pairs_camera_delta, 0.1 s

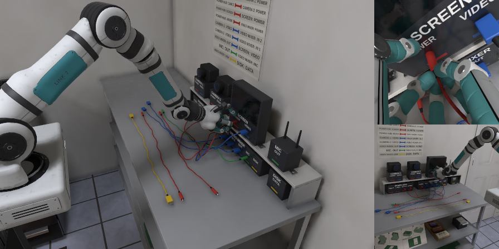R 172 -6 1134, 80 22 56, -45 84 30, 28, tips 0 -44 147, 8 -3 146, 8 10 149, -6 8 148, -9 -1 146. Base. Camera 755, 0 -85 -53

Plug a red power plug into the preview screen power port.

position x=-3 y=+1 z=-1 rotation rx=+0.1 ry=+0.1 rz=-0.2 grip=-16 thumb thumb_x=+0 thumb_y=-1 thumb_z=+0 index index_x=-7 index_y=+1 index_z=-3 middle middle_x=-3 middle_y=-4 middle_z=-2 ring ring_x=+8 ring_y=-13 ring_z=-9 little little_x=+9 little_y=+1 little_z=-5 | base forward=+0 left=+0 turn_left=+0.0
